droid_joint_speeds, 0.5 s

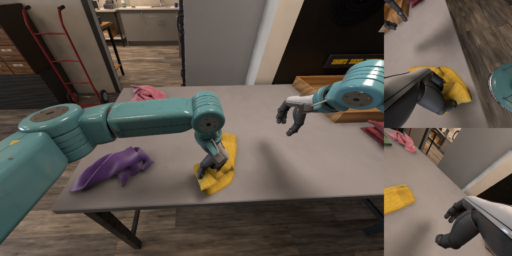R joints 115 67 -100 114 67 -65 53, 550 -304 953, 0 0 -100, 100 1 0, 42, tips 15 18 124, 21 76 125, 4 75 126. L joints 93 7 -85 94 78 -86 27, 422 -37 871, -24 41 -88, -44 76 47, 7, tips 15 -33 125, 21 -55 125, 5 -56 125. Torso joints 221. Base. Head 0 43. Camera 188 0 1280, 73 0 -68, 0 -100 0

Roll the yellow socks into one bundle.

[0.00, 0.00, 0.00, 0.00, 0.00, 0.00, 0.00, 0.56, 0.000, 0.000, 0.000, 0.000, 0.000, 0.000, 0.000, 0.000, 0.000, 0.04, -0.51, -0.10, -0.89, 0.23, -0.37, -0.24, 0.94, 0.000, 0.000, 0.000, 0.000, 0.000, 0.000, 0.000, 0.000, 0.000, 0.000, 0.000, 0.000, 0.000, 0.00, 0.00]
